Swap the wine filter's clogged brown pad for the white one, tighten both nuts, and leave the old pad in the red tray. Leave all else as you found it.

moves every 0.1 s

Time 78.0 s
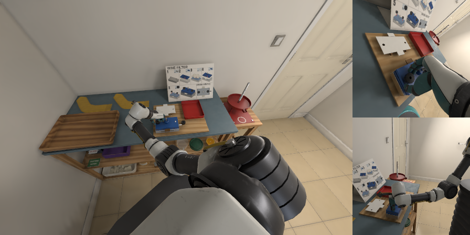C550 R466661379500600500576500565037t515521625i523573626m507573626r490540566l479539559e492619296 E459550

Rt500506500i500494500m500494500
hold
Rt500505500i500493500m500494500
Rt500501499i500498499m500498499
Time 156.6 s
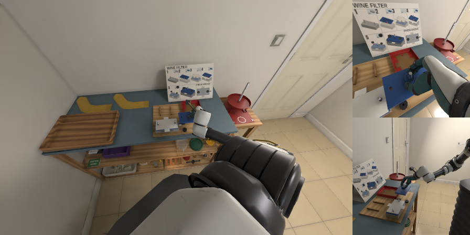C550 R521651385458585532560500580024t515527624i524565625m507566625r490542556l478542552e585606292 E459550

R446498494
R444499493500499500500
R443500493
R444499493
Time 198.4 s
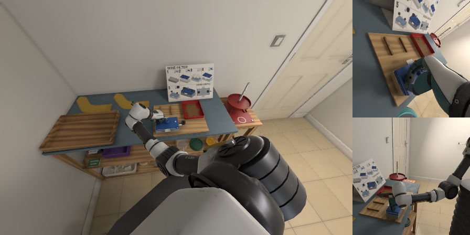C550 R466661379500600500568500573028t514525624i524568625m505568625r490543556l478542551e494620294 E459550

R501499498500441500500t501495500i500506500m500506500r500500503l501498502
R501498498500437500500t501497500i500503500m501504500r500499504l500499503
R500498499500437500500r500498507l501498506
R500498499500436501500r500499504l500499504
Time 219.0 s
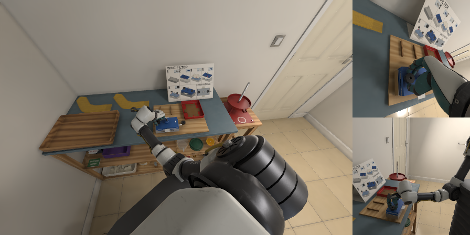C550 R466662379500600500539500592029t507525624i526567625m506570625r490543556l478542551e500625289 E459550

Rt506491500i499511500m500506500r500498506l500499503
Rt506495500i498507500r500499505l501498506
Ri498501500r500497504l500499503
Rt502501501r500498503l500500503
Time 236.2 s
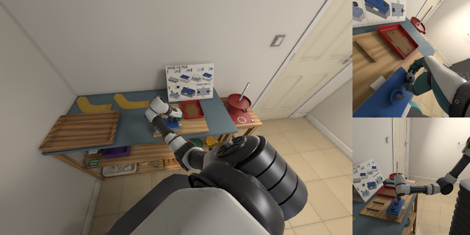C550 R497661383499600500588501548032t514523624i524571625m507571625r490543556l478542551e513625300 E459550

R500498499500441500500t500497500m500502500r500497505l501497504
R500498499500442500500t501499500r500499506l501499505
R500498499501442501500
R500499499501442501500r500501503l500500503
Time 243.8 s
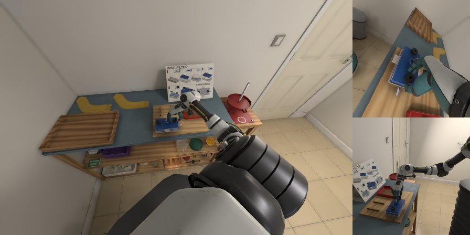C550 R497661382499600500400499502037t515521624i524573625m506573625r490540566l478539560e558611314 E459550

Rt500504500i500496500m500495500
hold
Rt500504500m500495500
Rt500503500i500497500m500496500
Rt500503500i500497500m500499500
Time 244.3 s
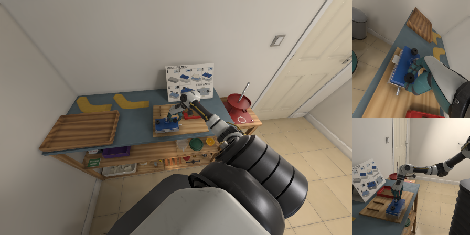C550 R497661382499600500400499502028t515525624i524568625m506567626r490540566l478539560e558611314 E459550

Rt500498501i500497501
Rt500506499i500499500m500496499
Rt501516496i499495498m500491497r500501498l501500498
Rt502525492i498490496m500487495r500500497
Ri498489497r500500497l501501497
R499498498500507499500t502524492i499489497m499486495r500500497
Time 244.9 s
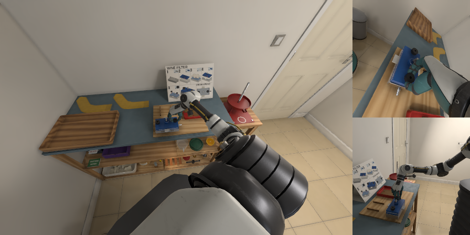C550 R497661382499600500400499502025t516527624i523566625m507566625r490540563l479539557e558611314 E459550

R500498499500524499500r500500497l501500498
R500498499500540499500t501518495i499492498m499489496r500500497l500500498
R500498498501549500500t501516495i499493498m500490496r500500497l500500498
R500499498501550500500t501518495i498492498m500489496l500500498
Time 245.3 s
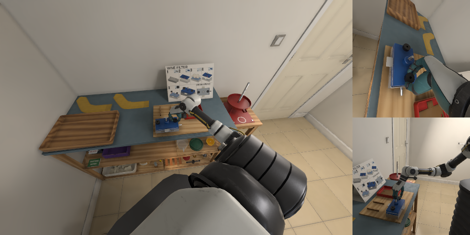C550 R497661382500600500410501543025t515527624i524566625m506566625r490540560l479540554e563614307 E459550

R499499499500552500500t502521493i498491497m499487495r500501498l500501498
R499499499500554500500t503523492i498489497m499486494r500501498l500501498
R499499499500556499500t503524492l500501498
R500498499500558499500r500501499
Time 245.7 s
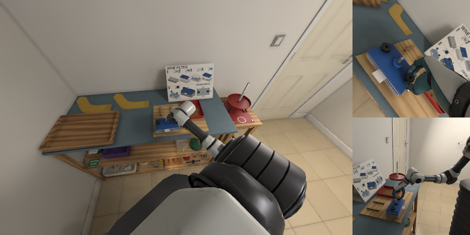C550 R497661382499600499458500591024t515527624i524566625m506566625r490541557l478541552e553625296 E459550

R500499499500558499500m500486495l500501499
R500499499500559499500
R500499499500559499500t501524492r499501499
R500499499500560499500
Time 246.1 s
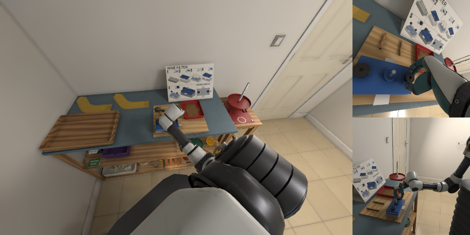C550 R497661383499600500523501597024t516527624i524566625m506566625r490542557l478542551e531630292 E459550

R500499499500559499500t501523493i499490497m499487495r499501499
R500499499499558499500
R500498499499558499500t501521493i498491497m499488495r500501500
R500498499500558499500t502521494i498492498
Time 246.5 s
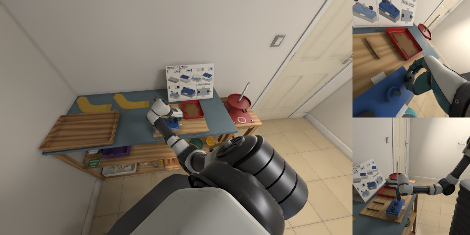C550 R497661383499600500589501545024t515527624i524565625m506565625r490543556l478542551e513624301 E459550

R500498498500545499500t502520494i498493498m500489496
R500498498500525499500t502521494i499492498
hold
hold
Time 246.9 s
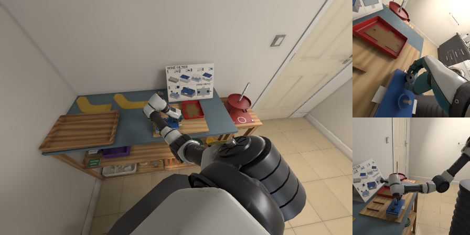C550 R497661382501600500600499505024t514527624i524565625m506566625r490543556l478542551e506618308 E459550

Rt502520494i498493498
R500498498500499501500t501510498i499497499m500495498
R500498498500495501500t500499500i500501500m500501500
R500499499500477500500t500498500i500502500m500502500
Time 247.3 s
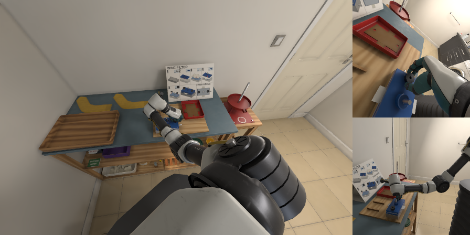C550 R497661382500600500600500507026t515525624i524566625m506567625r490543556l478542551e507618308 E459550

R500499499500458500500t500496500i500504500m500504500
R500499498500446500500t500495500i500506500m500506500r500498502l500499502
R500497498501442500500t500496500r500497504l501498503
R500498499501441500500t500498500i500502500r500497504l501498506
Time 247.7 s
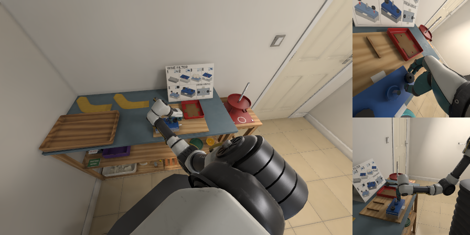C550 R497661382500600499577500564037t515520624i524572625m506572625r490541558l478541553e517627297 E459550

R500498499501442501500r500499506l500499503
R500498500500442501500t500501500l500500502
R500498500500442501500r500501503l500500502
R499498500501442501500r500500502
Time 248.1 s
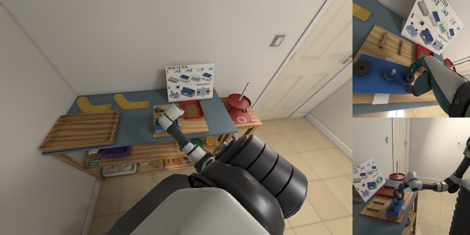C550 R497661383501600499512501599037t515521624i524573625m506573625r490540564l478540557e536630292 E459550

R499498499501441501500r500500502
R499498499500443501500l501500501
R499498499500444501500l501500501
R499497499499446501500
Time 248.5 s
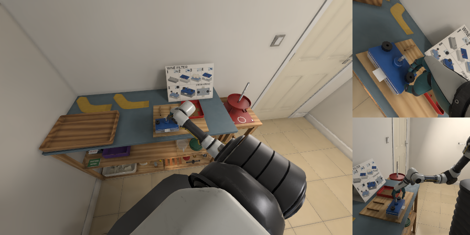C550 R497661382501600500441501581037t515521624i524573625m506573625r490540566l479540559e557622298 E459550

R499497500499447501500l500500501
R499497500499449501500
R499498500499449501500
R499497500499457502500
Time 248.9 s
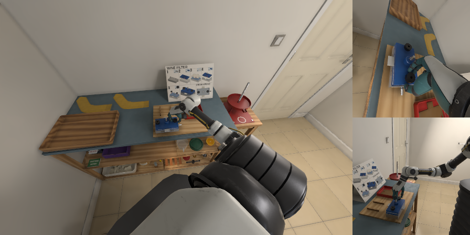C550 R497662382502600500403502525037t515521624i524573625m506573625r490540566l478540559e561613310 E459550

R499496500499473502500
hold
hold
hold
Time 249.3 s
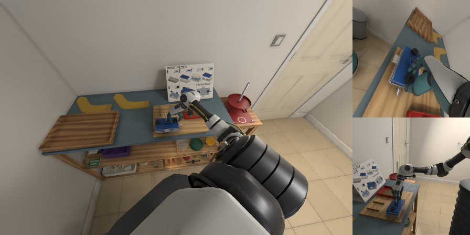C550 R497661382500600500400500501037t515521624i524573625m506573625r490540566l478540559e558612314 E459550

Rt500505500i500496501m501495500
hold
Rt500505500i500495500m500495500
Rt500504500i500495500m500495500
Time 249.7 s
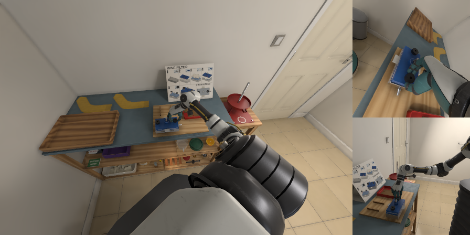C550 R497661382500600499400500502029t515525624i524568626m507569626r490540566l478540559e558611314 E459550

Rt501507499i499495499m500496499r500500499
Rt501516495i499492497m500492496r500500497l500500498
Rt502524492i498489496m499489495l501500497
Rr500500497
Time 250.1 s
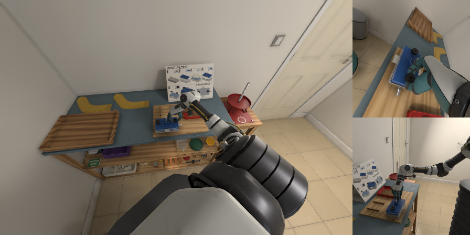C550 R497661382500600499400500502024t515528624i524566625m506567625r490540564l478540558e558612314 E459550

R499498499501507500500t502524492i498488497m499487496r500500497l501501498
R499498500501524500500r500500497l501500498
R499498500501540499500r500500497l500500498
R499498500500549500500
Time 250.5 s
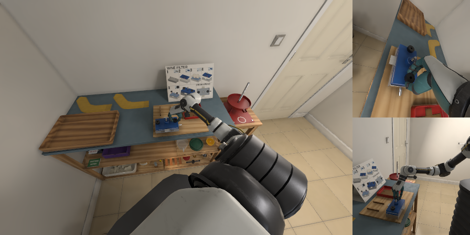C550 R497661382500600500404500528023t515528624i524566625m506567625r490540560l479540555e562613310 E459550

R499499500500551500500t501521493i498489497m500490496r500501497l500500498
R499499500500552500500t501519494i498490497l500501498
R500499500501554499500t501518495i499491498m500491497l500501498
R500499500501557499500t501517495i499492498m500492497r500501499l500501498
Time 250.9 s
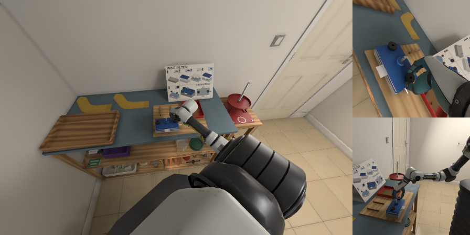C550 R497661382500600499442500581024t515528624i524566625m506567625r490541557l478541552e557622299 E459550

R500499500501558499500t501516495
R500499500500559499500t501515496r500501499l500501499
R500499500500559499500i498493498m500493497r499501499
R500499499500559499500t500515496r499501499
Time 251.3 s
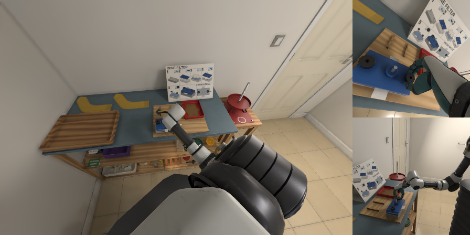C550 R497661383499600499515501599024t515527624i524565625m506567625r490542556l478542551e536630292 E459550

R500499499500559499500t500516496i499492498r500501499
R501499499500559499500t501518495m500492497
R501499499500558499500t501519494i499491497m500491497r500501500
R501498499500558499500t502519494
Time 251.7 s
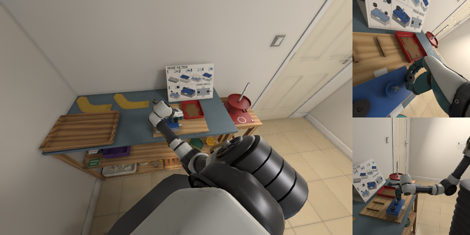C550 R497661383499600500579501561024t514527624i525565625m506567625r490543556l478542551e516627297 E459550

R500498499500559499500
R500498498500545499500
R501498498500525499500t502521493i498491497m500490496
Ri498490497m500489496
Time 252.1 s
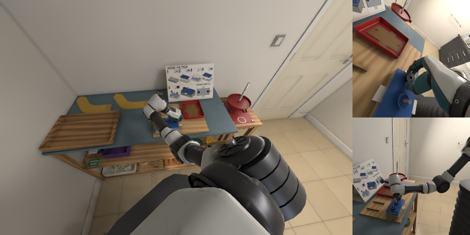C550 R497661382501600500600499507024t514527624i525565625m507567625r490543556l478542551e506618308 E459550

Rt503522493
Rt503524492i498490497m499489496
Rt502517495i498492498m499492497
R500498498500499501500t500505499i499498499m500498499
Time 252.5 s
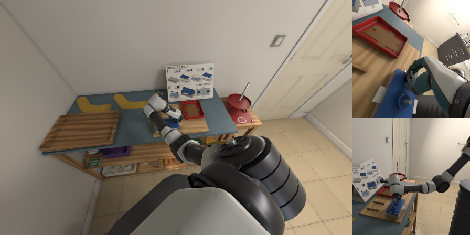C550 R497661382501600500600499505024t514527624i524565625m506567625r490543556l478542551e506618308 E459550

R500498498500494501500t500499500i500501500m501501500
R500498498500475501500t500497500i500503500m501503500
R500499498500456500500t499495500i500505500m500505500
R500499498500444500500t500495500i500506500m499505500r500500503l500499501
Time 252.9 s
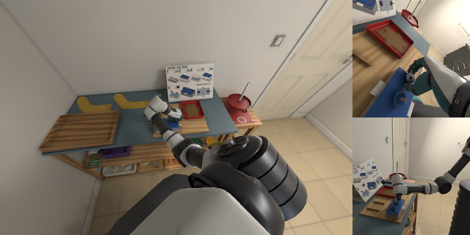C550 R497661382500600500595501532031t514523624i524568625m507570625r490543556l478542551e510622303 E459550

R500498499500441500500m499503500r500497506l501498505
R500498500501441500500t501499500i499502500r500499504l500499504
R500498500501441500500r500498505l501499505
R500498499501442500500r500499505l501499504
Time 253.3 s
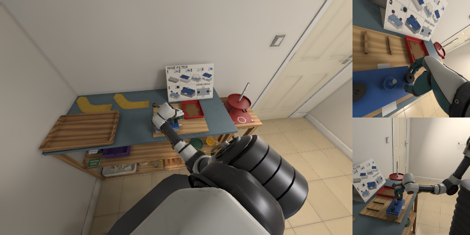C550 R497662383500600499546501589038t515520624i524573625m506573625r490541562l478540556e526629293 E459550

R500497499501442501500r500499503
R499498499500442501500r500500502l500500502
R499497499500442501500l500500501
R499498499500442501500
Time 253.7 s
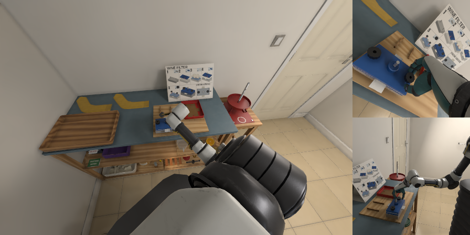C550 R497662383501600499482501598038t515521624i523573625m506573625r490540565l479539559e547627294 E459550

R499498499500443501500
R499497500500446502500
R499497500499448502500
R499497500499449501500
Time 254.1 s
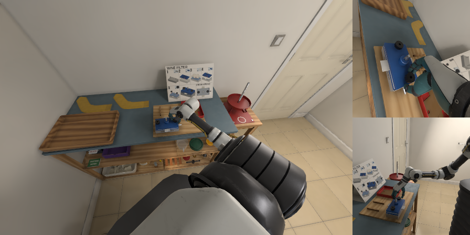C550 R497662382501600500416501555038t515521624i523573625m506573625r490540566l479539559e562617304 E459550

R499498500499449501500
R498497500500457501500
R498496500500475502500
hold
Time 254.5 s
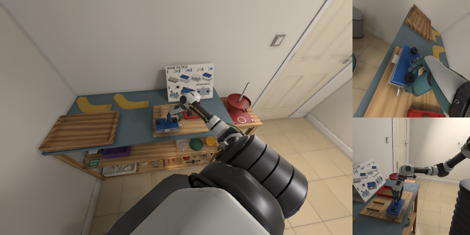C550 R497661382500600501400500503038t515521624i523573625m506573625r490540566l479539559e558612314 E459550

hold
hold
Rt500504500i500496500m500495500
Rt500505500
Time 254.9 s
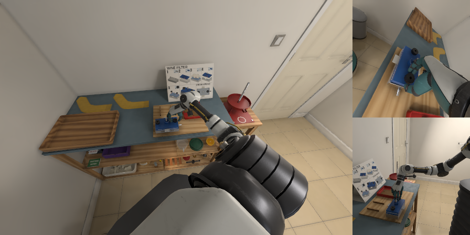C550 R497661382500600500400500502036t515521624i523572625m506572625r490540566l479539559e558612314 E459550

Ri500496500m500495500
Rt500504500i500496500m500496500
Rt500499500i500496500m500497500
Rt500504499i500499500
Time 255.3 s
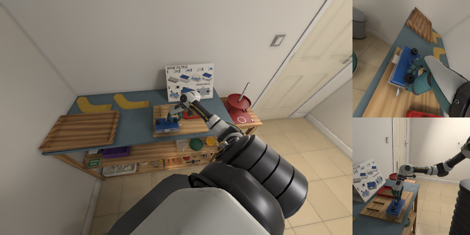C550 R497661382500600500400500502028t515524624i524567625m506567625r490540566l479539559e558612314 E459550

Rt501514497i499496499m500494498r500500498l500500498
Rt502523493i499492497m500490496r500500497
R500498499500502500500t502525492i499490497m499489495r500500497l501500497
R500499499500517499500t502525492i499488497m499487495r500500497
R500498499500535499500r500500497l501501498
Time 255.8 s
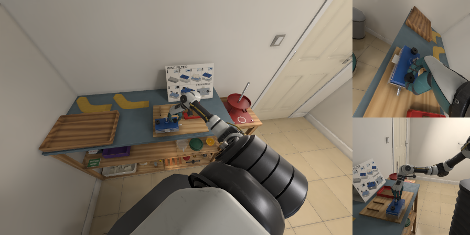C550 R497661382500600500400500508024t515527624i524566625m506566625r490540562l479539556e559612313 E459550

R500498499500547499500r500500497l501501498
R499499499500550500500r500500497l500500498
R499499499500551500500t502522493i498490497m500488496l500500498
R499499499501554500500t502520494m500489496r500501497l500500498
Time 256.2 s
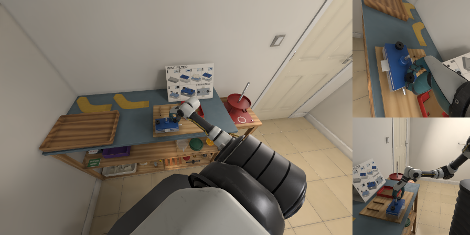C550 R497661382500600499424501565024t515527624i524566625m506566625r490540559l479540553e561618303 E459550

R499499499501556500500t502518494i498492497m500490496l500501498
R499499499500557499500t502517495i498492498m500491496
R499499499500558499500r499501499l500501499
R500499499500559499500t502521494i499490498m500489496l500501499
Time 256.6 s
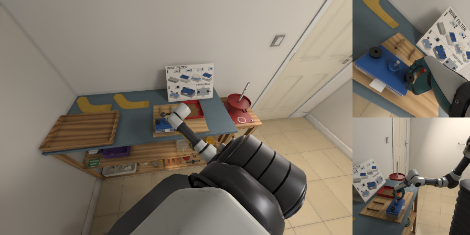C550 R497661383499600500488500599024t516527624i523566625m506566625r490541557l478541552e544628292 E459550

R500499499500559499500t502524492i499488496m499488495r500502499
R500499499499559499500t502523493i498489497
R499499499499558499500t501522493i498490497m499489496
R499499499500559499500t501521493m500490496
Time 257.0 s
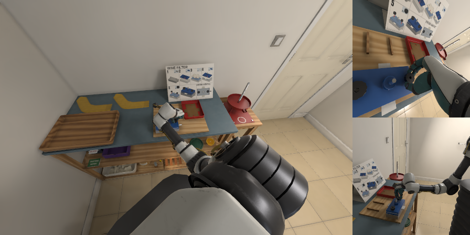C550 R497661383499600500560501580024t516527624i524566625m506565625r490543556l478542551e522629294 E459550

R500499499500559499500
R500499499500559499500
R500498499499552499500
R500498499499533499500t502523493
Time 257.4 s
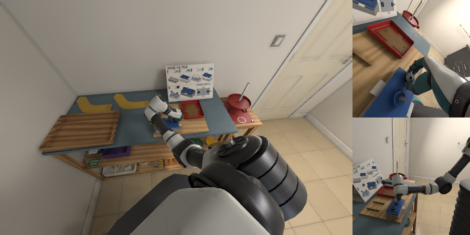C550 R497661383500600500598500517024t515527624i524566625m506565625r490543556l478542551e508620306 E459550

R500498499500513500500
hold
hold
Rt503520494i499491497
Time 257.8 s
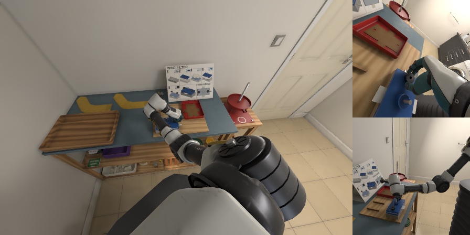C550 R497661382500600500600500506024t514527624i524566625m506566625r490543556l478542551e506618308 E459550

R500498498500496500500t501509498i499496499m500496499
R500499499500478500500t500499500i500501500m500501500
R500499499500458500500t500498500i500503500m500503500
R500499498500445500500t499496500i500504500m500504500
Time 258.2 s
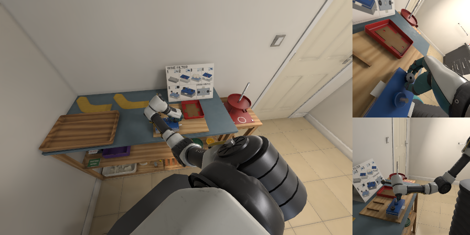C550 R497661382500600499597500522027t515525624i524567625m506567625r490543556l478542551e510622303 E459550

R500498498500442500500t500495500i500506500m500506500r500499502l500499501
R500498499500442500500i500504500m500504500r500498506l501498505
R500498499501441500500t500498500r500499505l500499504
R500498499501441501500r500499503l500499503
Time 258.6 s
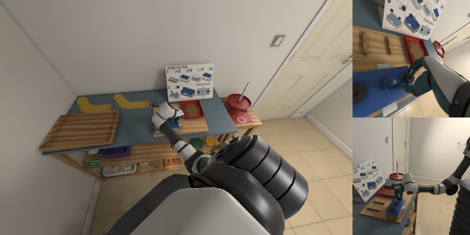C550 R497662383501600499548501588037t515520624i524573625m506573625r490541561l479540555e525629293 E459550

R500498499501441501500r500500502l500500502
R499498499500442501500
R499498499500442501500r500500502l500500502
R499498499500442501500r500500502
